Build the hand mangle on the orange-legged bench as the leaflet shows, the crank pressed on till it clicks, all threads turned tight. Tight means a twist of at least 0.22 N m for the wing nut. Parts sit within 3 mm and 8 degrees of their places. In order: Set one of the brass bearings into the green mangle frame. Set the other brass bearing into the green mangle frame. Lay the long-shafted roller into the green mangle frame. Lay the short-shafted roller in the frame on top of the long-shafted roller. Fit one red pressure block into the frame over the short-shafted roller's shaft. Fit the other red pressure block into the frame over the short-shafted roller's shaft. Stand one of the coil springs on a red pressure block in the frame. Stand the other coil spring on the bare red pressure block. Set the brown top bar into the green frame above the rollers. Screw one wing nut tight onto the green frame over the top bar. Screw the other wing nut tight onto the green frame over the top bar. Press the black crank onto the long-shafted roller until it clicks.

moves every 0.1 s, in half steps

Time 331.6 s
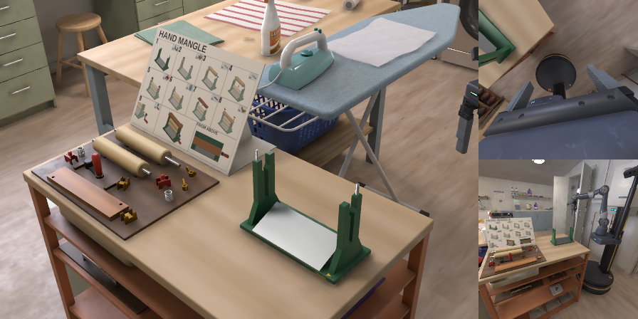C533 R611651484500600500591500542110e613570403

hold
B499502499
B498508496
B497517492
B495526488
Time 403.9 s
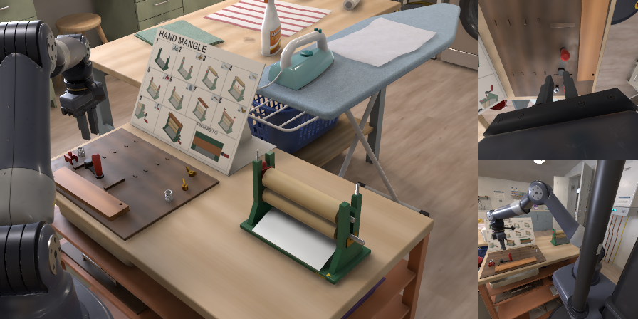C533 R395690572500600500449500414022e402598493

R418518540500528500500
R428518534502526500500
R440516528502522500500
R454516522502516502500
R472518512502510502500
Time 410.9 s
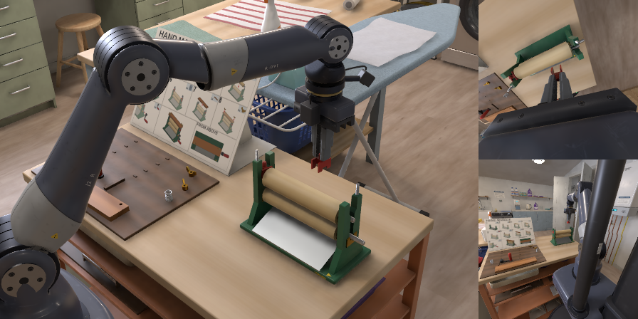C533 R535654482500600500563500422009e459589448

R562504458500484500500
R550508466500486498500
R532514478
R514518490500496500500
R502512496
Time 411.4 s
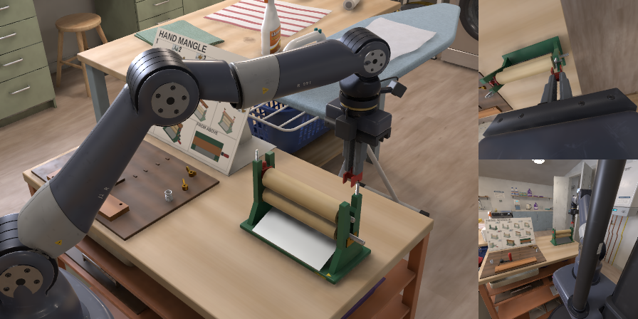C533 R547657475499600500571500429009e468597447

hold
R498498498
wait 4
R496498500
R494498500
hold
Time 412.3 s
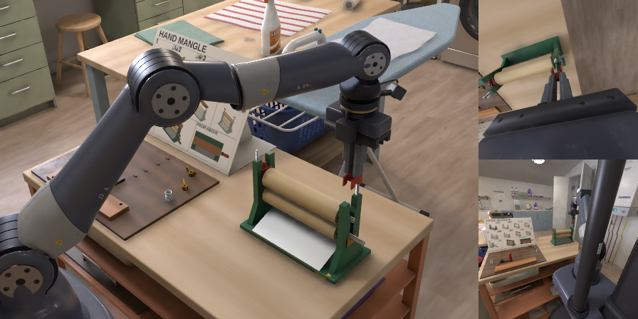C533 R547658475499600500571500429009e468597447

hold
hold
R498504500
R498512500
R498520500
R498528498
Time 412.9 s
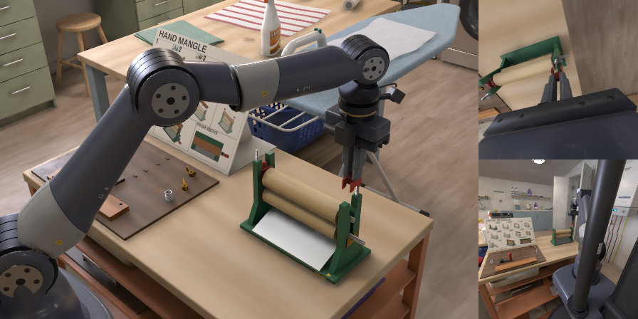C533 R547661475499600500571500429009e468597447

R498536498
R498540498
R498542500
R498542500
R498540500
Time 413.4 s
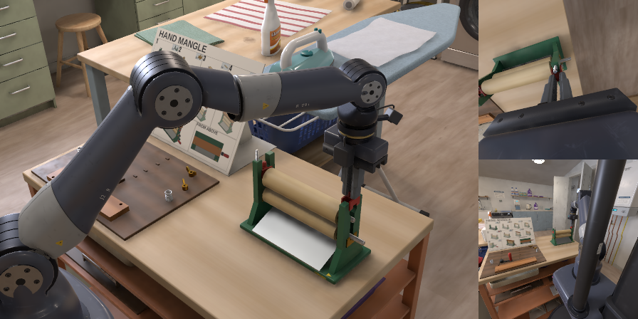C533 R547672475499600500571500429009e469598447

R496536500
R496528500
R498518500
R498508500
R496504500500500500510
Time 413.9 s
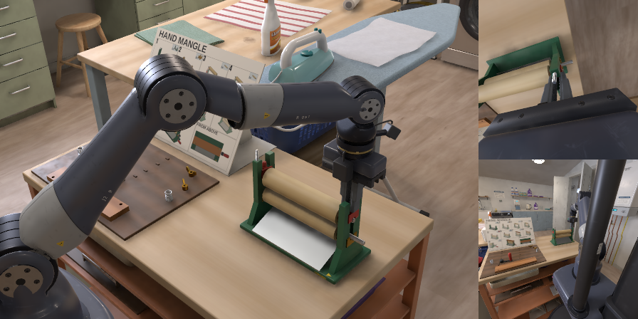C533 R547679475499600500571500429009e470600448

R496500500500500500505
hold
hold
hold
hold
R498478498
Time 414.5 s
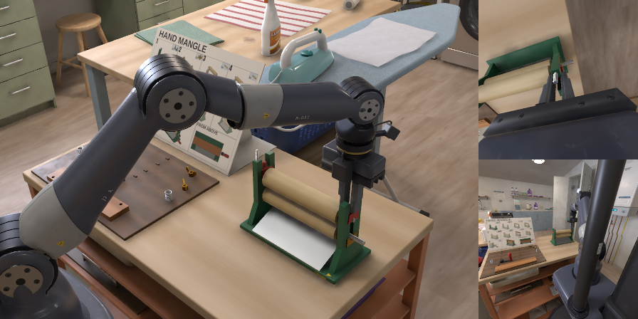C533 R547679475499600500571500429014e470600448

R496456500
R480442510
R458444524
R430466540500502500500
R414498550500502500517
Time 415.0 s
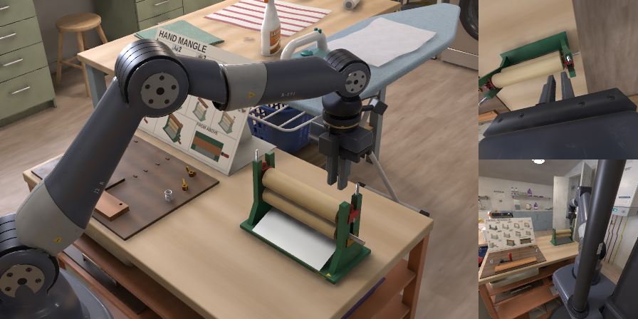C533 R538668480500600500570500429014e462592448

R406514554500502500500
R406520554
R406522554502502500500
R408522554502502500500
R408522554500502500500
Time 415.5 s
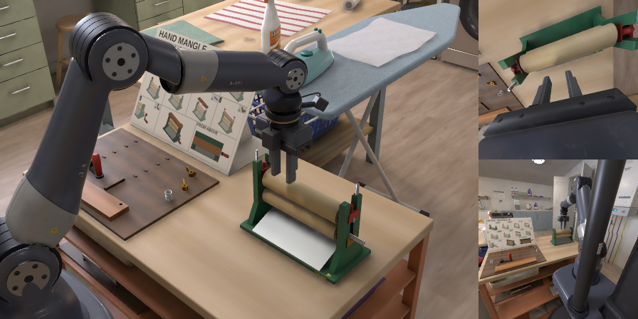C533 R513673495500600500569500428031e447583452

R406524556500502500500
R406526554
R408528552502502502500
R410530554502504502500
R410532554
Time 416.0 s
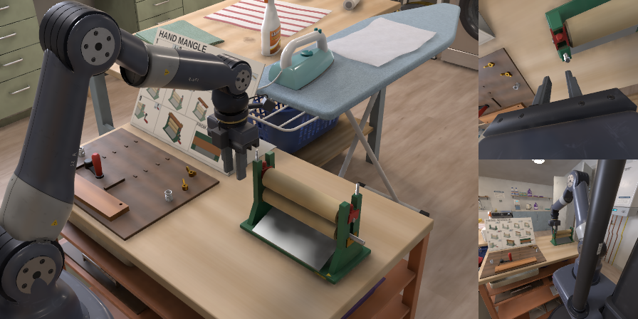C533 R488681510500600500567500426031e437580457

R410532552500502500500
R410532552
R410534552500502500500
R412534550
R420530548502502502500
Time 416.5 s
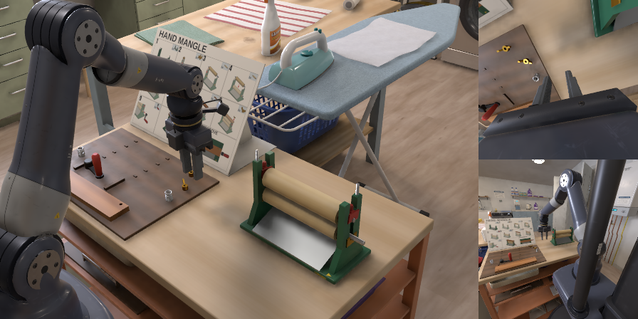C533 R464690525501600499566499425031e429582466

R428528542502502502500
R440528534
R452524526
R472522514
R486520506
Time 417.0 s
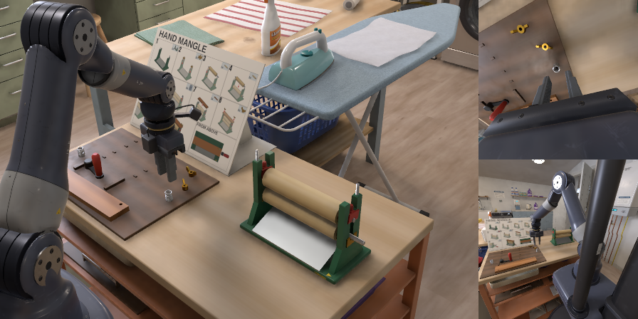C533 R449698533500600500565500424031e425585473

R496512500
R500504500
R500500498
R500500498
hold
hold
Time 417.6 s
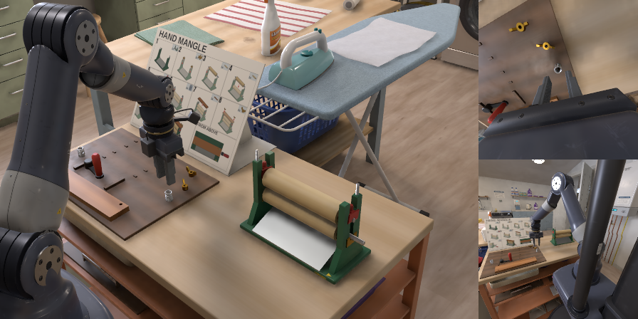C533 R449700534500600500565500424031e425586474

hold
hold
R502498496
R504498496
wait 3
R500518500500502500500
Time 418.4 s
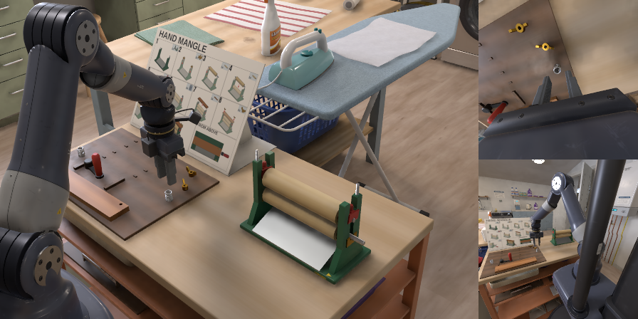C533 R449700534500600500565500424031e425585474

R500536500
R500546500
R500544498
R500536498
R500524498
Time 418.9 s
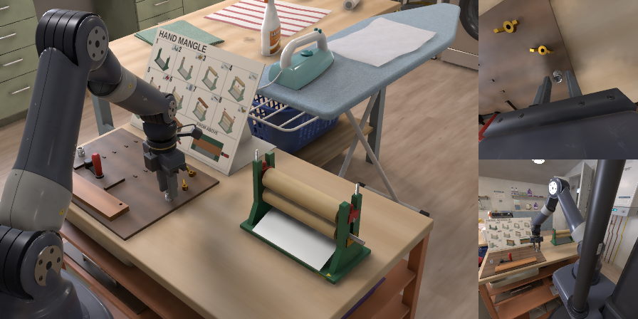C533 R449711534500600500565500424031e428590480

R500512498
hold
hold
R500498498500500500469
hold
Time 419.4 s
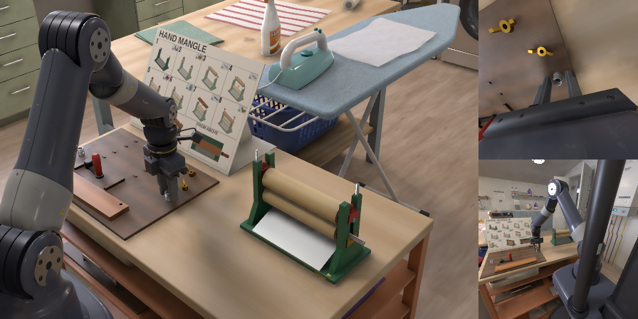C533 R449712534500600500565500424027e428591481

R500498498
hold
hold
hold
R500480498
R502460498
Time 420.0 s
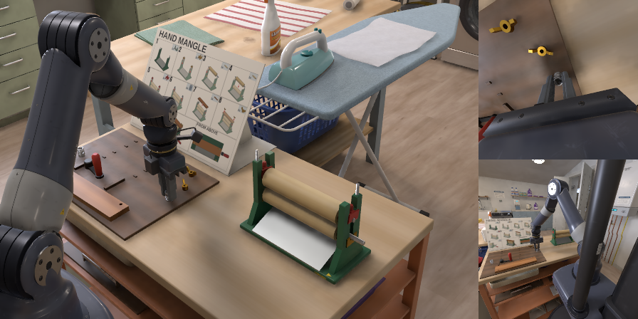C533 R449711534500600500565500424017e428591480

R512440494
R526428490
R546426482500498500500
R562430476500496500500
R574434472500496500500
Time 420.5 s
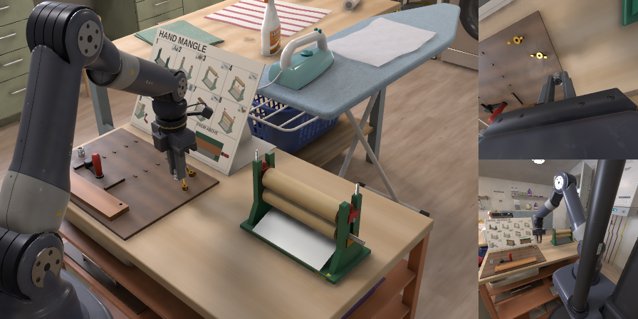C533 R458693531500600500566500425017e428584470

R578438472
R580440472500496498500
R580440472
R578440472498496500500
R580440472
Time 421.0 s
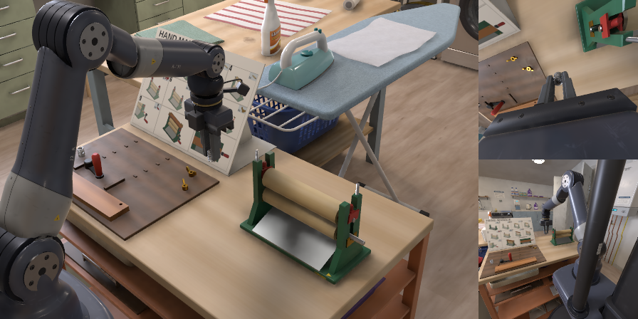C533 R480677524500600500568500427017e434582463

R578442472500498500500
R574444472500496498500
R570448474
R562458478500498500500
R552466480500498500500
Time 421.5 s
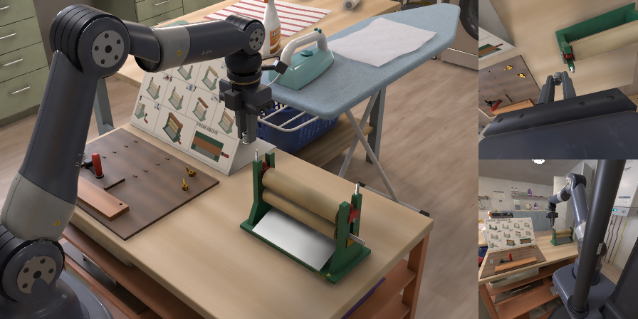C533 R499663517500600500570500429017e441583460

R542476484
R526494490
R512508494
R504508496
hold
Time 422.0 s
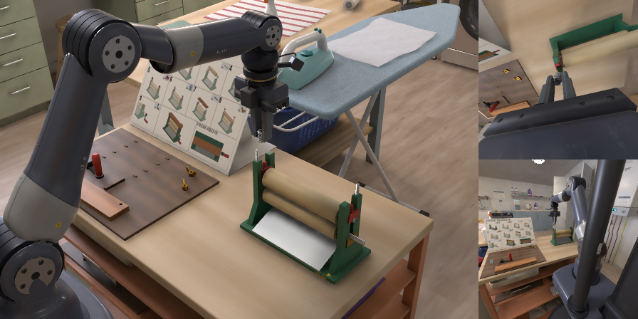C533 R506661515500600500571500429017e444585460

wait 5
R498500498
hold
hold
hold
R502504502
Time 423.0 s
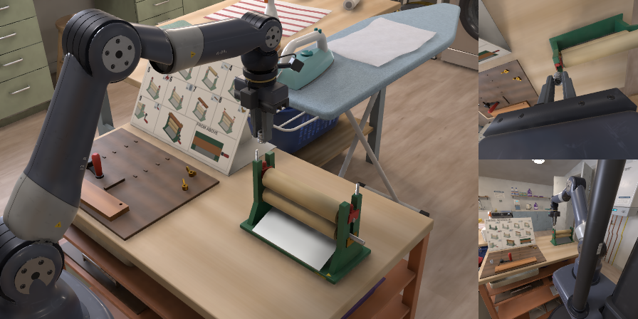C533 R506662515500600500571500429017e444585460

R506512504
R504524502
R500536498
R498544498
R498546498
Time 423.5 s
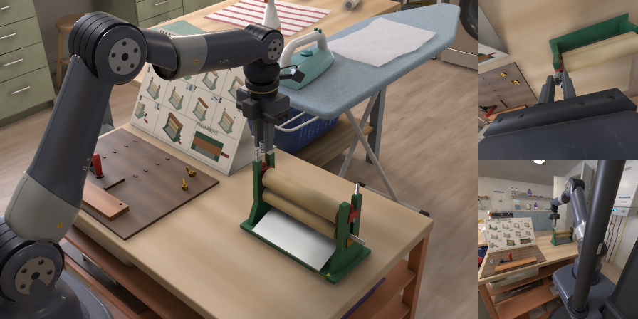C533 R507669516500600500571500429017e446587462

R500538498
R500528498
R496518496
R496514494
R498508494
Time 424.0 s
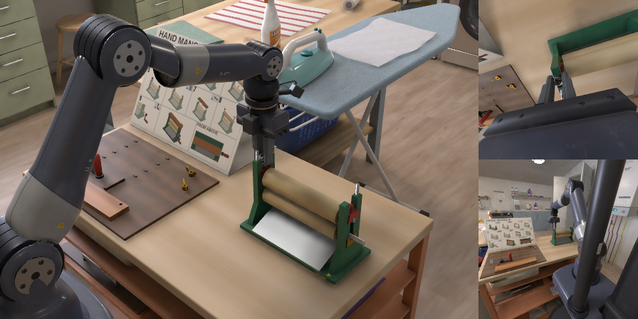C533 R506677515500600500571500429017e447588463

R498502496500500500510
R498500498500500500509
hold
hold
hold
hold
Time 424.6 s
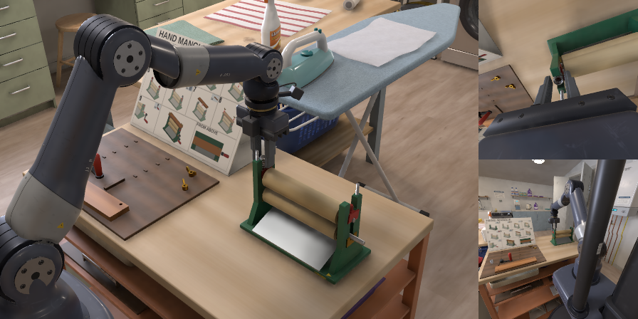C533 R506678515500600500571500429026e447588463

R500480498
R496458500
R484440508
R464436518500500500505
R440448532
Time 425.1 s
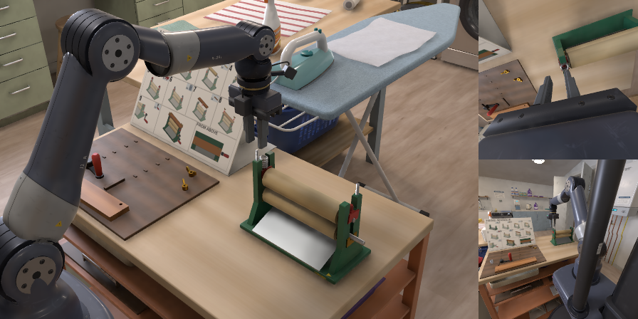C533 R501665518500600500571500429026e443585461

R420464544500502500500
R410482550
R408494550500502502500
R410506550500502502500
R412516550
